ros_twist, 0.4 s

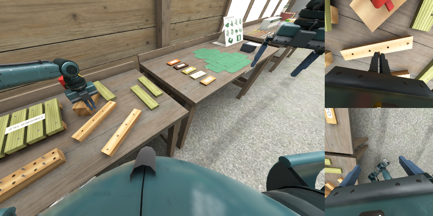R 421 -444 316, 1 1 -100, -64 -77 -1, 110. L 529 299 97, -1 0 -100, 59 -81 -1, 6. Base. Camera 108 -10 499, 67 -8 -73, -12 -99 0

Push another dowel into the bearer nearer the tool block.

right_twist: {linear: {x: 0.000, y: 0.000, z: 0.000}, angular: {x: 0.00, y: 0.00, z: 0.00}}
right_gripper: {position: 0.110}
left_twist: {linear: {x: 0.059, y: -0.039, z: -0.058}, angular: {x: 0.00, y: 0.00, z: 0.00}}
left_gripper: {position: 0.000}
cmd_vel: {linear: {x: 0.000, y: 0.000}, angular: {z: 0.000}}
